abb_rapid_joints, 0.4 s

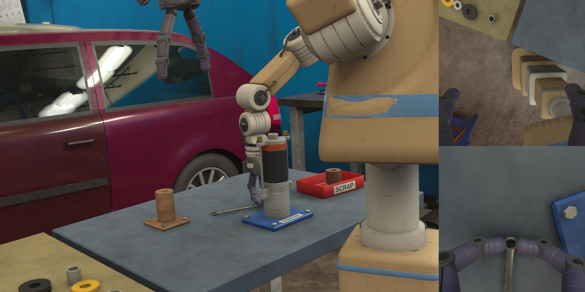R joints 84 29 -125 81 -51 -1 10, 406 -297 3, 1 -1 -100, -69 72 -1, 10, tips 0 -15 130, 0 12 131. L joints 158 29 -122 116 -71 54 -101, 301 240 426, 0 0 -100, 0 -100 0, 126, tips 0 75 146, 0 -74 147. Torso joints 566. Base. Camera -159 1047 470, 44 -88 -19, -90 -43 -7
T_ROB_R: MoveAbsJ [84.3,29.0,-125.3,80.6,-51.4,-0.5,9.9], vmax, fine, tool0;
T_ROB_R: g_MoveTo 9.5;
T_ROB_R: Set_thumb [0.0,-14.5,130.3];
T_ROB_R: Set_index [0.0,11.6,130.6];
T_ROB_L: MoveAbsJ [158.1,28.9,-122.1,115.9,-70.8,53.5,-100.8], vmax, fine, tool0;
T_ROB_L: g_MoveTo 126.1;
T_ROB_L: Set_thumb [0.0,74.6,146.0];
T_ROB_L: Set_index [0.0,-74.1,146.5];
Set_torso [565.9];
Set_base [0.0,0.0,0.0];

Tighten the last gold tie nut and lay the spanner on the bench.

T_ROB_R: MoveAbsJ [83.4,28.3,-125.4,79.2,-50.9,-0.4,9.4], vmax, fine, tool0;
T_ROB_R: g_MoveTo 0.0;
T_ROB_R: Set_thumb [0.0,4.2,116.5];
T_ROB_R: Set_index [0.0,-13.5,112.4];
T_ROB_L: MoveAbsJ [158.0,28.7,-122.2,115.7,-70.8,53.5,-100.9], vmax, fine, tool0;
Set_base [0.0,-0.1,0.0];
